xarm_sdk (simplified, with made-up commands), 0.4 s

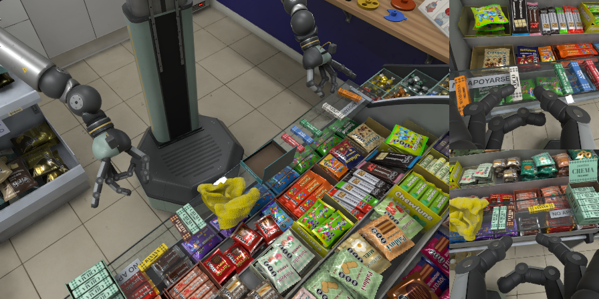R 458 -331 119, 77 11 -63, 14 -99 0, 33, tips 0 -26 145, 23 104 128, 0 25 147, -23 -22 97. L 409 350 77, 78 -3 -62, -2 -100 2, 26, tips 0 23 145, 23 -104 128, 0 -21 146, -23 22 117. Base. Camera 935 -373 845, -51 32 -80, 51 86 2
right.set_servo_cartesian([458.0, -330.9, 118.5, -180.0, -51.3, 8.2])
right.set_gripper_position(223)
right.move_thumb(0.0, -26.2, 144.5)
right.move_index(23.0, 103.6, 127.9)
right.move_middle(0.0, 24.6, 146.6)
right.move_ring(-23.0, -21.7, 97.3)
left.set_servo_cartesian([408.6, 350.3, 76.5, 177.9, -51.7, 0.3])
left.set_gripper_position(178)
left.move_thumb(0.0, 22.8, 144.6)
left.move_index(23.0, -103.8, 127.9)
left.move_middle(0.0, -21.4, 146.5)
left.move_ring(-23.0, 22.0, 116.9)
base.move(0.0, 0.0, 0.0)

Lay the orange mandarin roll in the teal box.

right.set_servo_cartesian([458.1, -330.8, 118.2, -180.0, -51.2, 8.3])
right.set_gripper_position(221)
right.move_thumb(0.0, -26.4, 144.5)
right.move_index(23.0, 103.1, 127.6)
right.move_middle(0.0, 24.0, 146.8)
right.move_ring(-23.0, -21.6, 97.2)
left.set_servo_cartesian([390.3, 393.2, 75.2, 179.1, -51.1, 17.0])
left.set_gripper_position(177)
left.move_thumb(0.0, 22.9, 144.5)
left.move_index(23.0, -103.7, 128.0)
left.move_middle(0.0, -21.1, 146.4)
left.move_ring(-23.0, 22.5, 109.1)
base.move(0.0, -0.1, 0.0)
